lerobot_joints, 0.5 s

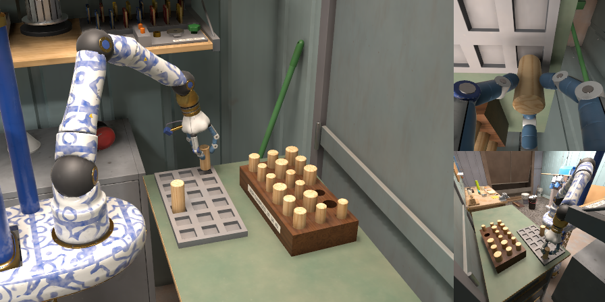R joints -65 35 -38 101 18 40 -34, 492 271 92, 23 -4 -97, 56 82 10, 29, tips 0 -22 146, 19 11 146, -20 12 146. Torso joints 590. Base. Camera -35 -1300 989, 32 82 -48, 93 -36 0
{"j1.pos": -65.1, "j2.pos": 35.5, "j3.pos": -37.8, "j4.pos": 101.3, "j5.pos": 18.0, "j6.pos": 40.4, "j7.pos": -33.6, "grip.pos": 20, "thumb_x.pos": 0.0, "thumb_y.pos": -22.3, "thumb_z.pos": 146.1, "index_x.pos": 19.3, "index_y.pos": 10.9, "index_z.pos": 146.3, "middle_x.pos": -19.8, "middle_y.pos": 11.6, "middle_z.pos": 145.9, "t1.pos": 590.2, "forward.pos": 0.0, "left.pos": 0.0, "turn_left.pos": 0.0}

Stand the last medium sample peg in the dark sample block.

{"j1.pos": -61.1, "j2.pos": 29.5, "j3.pos": -42.4, "j4.pos": 94.9, "j5.pos": 15.8, "j6.pos": 51.9, "j7.pos": -39.5, "grip.pos": 10, "thumb_x.pos": 0.0, "thumb_y.pos": -11.4, "thumb_z.pos": 141.5, "index_x.pos": 6.0, "index_y.pos": 3.3, "index_z.pos": 139.8, "middle_x.pos": -7.7, "middle_y.pos": 3.7, "middle_z.pos": 140.0, "t1.pos": 590.6, "forward.pos": 0.0, "left.pos": 0.0, "turn_left.pos": 0.0}
